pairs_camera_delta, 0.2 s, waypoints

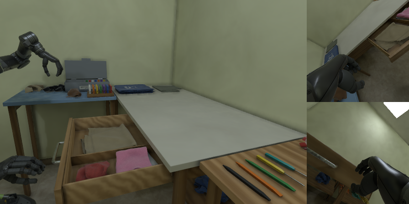R -392 241 582, 78 44 44, 51 -86 -4, 37, tips 15 21 124, 21 73 126, 4 73 126, -13 73 122, -27 75 109. L -608 -169 1051, -3 96 26, -96 4 -28, 31, tips 15 -24 124, 21 -70 125, 4 -70 126, -12 -70 122, -28 -72 109. Base. Camera 1139, 4 -96 -26

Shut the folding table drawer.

R: position x=-10 y=-6 z=+27 rotation rx=+1.6 ry=+1.3 rz=-4.7 grip=-1 thumb thumb_x=+0 thumb_y=+0 thumb_z=+0 index index_x=+0 index_y=+0 index_z=+0 little little_x=+0 little_y=+0 little_z=+0 | L: position x=+0 y=+0 z=+0 grip=+1 thumb thumb_x=+0 thumb_y=+0 thumb_z=+0 index index_x=+0 index_y=-1 index_z=+0 ring ring_x=+0 ring_y=+0 ring_z=+0 little little_x=+0 little_y=+0 little_z=+0 | base forward=+0 left=+0 turn_left=+0.0
